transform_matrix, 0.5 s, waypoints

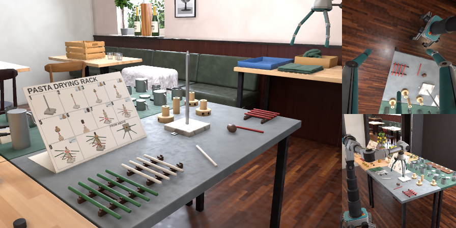R 467 -438 363, 0 9 -100, 8 99 9, 175, tips 0 -96 200, 83 48 200, -83 48 200. Base. Camera -244 928 470, 76 -58 -29, -61 -79 -1
matrix: -0.997 0.081 0.004 0.467 0.082 0.992 0.093 -0.438 0.004 0.093 -0.996 0.363; gripper: 0.175; thumb: 0.000 -0.096 0.200; index: 0.083 0.048 0.200; middle: -0.083 0.048 0.200
base: 0.000 0.000 0.000

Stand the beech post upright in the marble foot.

matrix: -1.000 0.004 0.000 0.502 0.004 1.000 0.004 -0.428 0.000 0.004 -1.000 0.366
